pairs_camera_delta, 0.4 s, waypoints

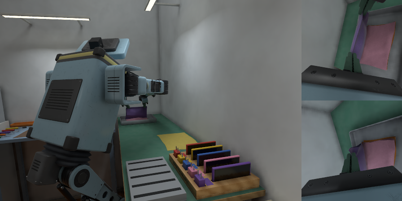R -56 50 1508, 0 73 68, 20 67 -72, 2. L -198 57 1482, 35 64 68, 20 66 -72, 2. Base. Camera 1176, -3 -99 -13

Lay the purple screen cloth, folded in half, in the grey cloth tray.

R: position x=+11 y=+52 z=-34 rotation rx=-3.9 ry=+0.2 rz=-0.6 grip=-1 | L: position x=+11 y=+52 z=-35 rotation rx=-3.5 ry=+0.2 rz=-0.5 | base forward=+0 left=+0 turn_left=+0.0
